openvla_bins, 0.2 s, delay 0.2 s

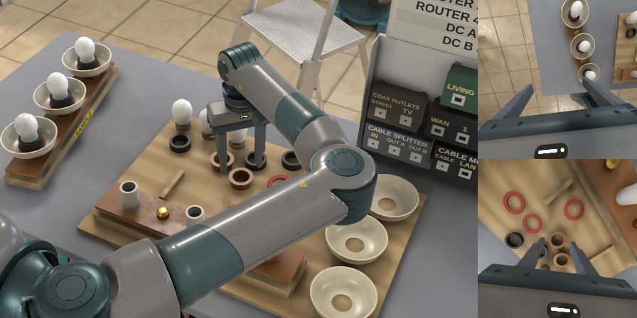R 5 10 1406, 1 72 69, -96 20 -21, 66. L -586 -318 1355, 1 72 70, 90 29 -31, 128. Base. Camera 1917, -1 -72 -70

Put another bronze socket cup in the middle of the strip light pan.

128 139 140 128 128 128 131 128 128 128 128 128 128 255 128 128 128
